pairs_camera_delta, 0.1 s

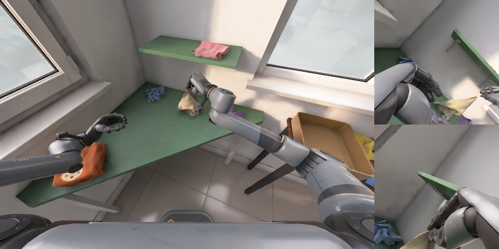R 9 -184 621, -39 -2 92, -37 -91 -18, 0, tips 16 38 124, 24 48 124, 6 49 126, -13 47 121. L -293 -9 561, 98 -9 18, 18 76 -63, 34, tips 17 -21 124, 26 -71 125, 6 -72 125, -15 -72 121. Base. Head 0 50. Camera 1395, 0 -64 -77

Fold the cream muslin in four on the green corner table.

R: position x=-16 y=-5 z=-35 rotation rx=-0.3 ry=+0.0 rz=-0.1 thumb thumb_x=+4 thumb_y=+30 thumb_z=-14 index index_x=-1 index_y=-17 index_z=-7 middle middle_x=+0 middle_y=-11 middle_z=-6 ring ring_x=-1 ring_y=+1 ring_z=+0 | L: position x=+0 y=+0 z=+0 grip=-1 thumb thumb_x=+0 thumb_y=+0 thumb_z=+0 index index_x=+0 index_y=+0 index_z=+0 ring ring_x=+0 ring_y=-1 ring_z=+0 | base forward=+0 left=+0 turn_left=+0.0
